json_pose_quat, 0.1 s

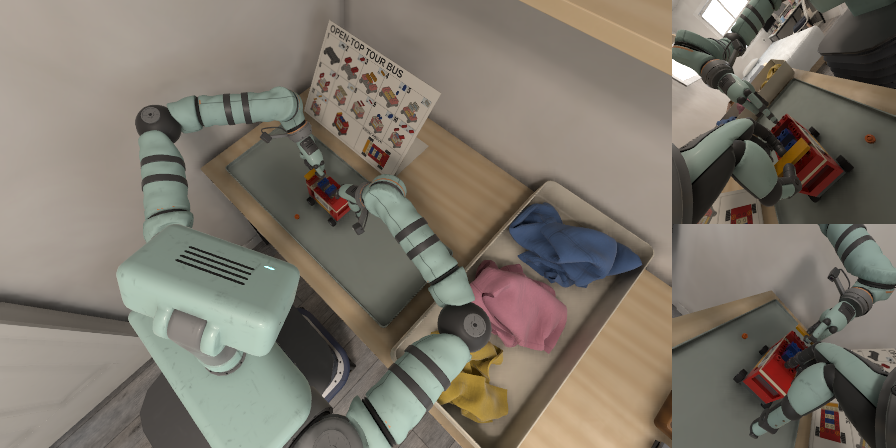R 485 121 135, 0 1 -100, 2 100 0, 53, tips 13 -5 105, 13 84 105, 5 36 62. L 496 264 135, 0 -3 -100, 2 100 -3, 5, tips 15 -26 90, 15 -50 91, 5 -37 53. Base. Camera 227 -146 897, 24 31 -92, 72 -69 -4
{"right": {"position": [0.485, 0.121, 0.135], "rotation": [0.002, -0.010, -1.000, -0.002], "gripper": 0.053, "thumb": [0.013, -0.005, 0.105], "index": [0.013, 0.084, 0.105], "middle": [0.005, 0.036, 0.062]}, "left": {"position": [0.496, 0.264, 0.135], "rotation": [0.001, 0.008, 1.000, -0.014], "gripper": 0.005, "thumb": [0.015, -0.026, 0.090], "index": [0.015, -0.050, 0.091], "middle": [0.005, -0.037, 0.053]}, "base": [0.000, 0.000, 0.000]}

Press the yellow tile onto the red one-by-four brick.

{"right": {"index": [0.013, 0.084, 0.106]}, "left": {"position": [0.496, 0.264, 0.132], "rotation": [0.002, 0.008, 1.000, -0.015], "gripper": 0.000, "thumb": [0.015, -0.032, 0.088], "index": [0.017, -0.043, 0.088]}}
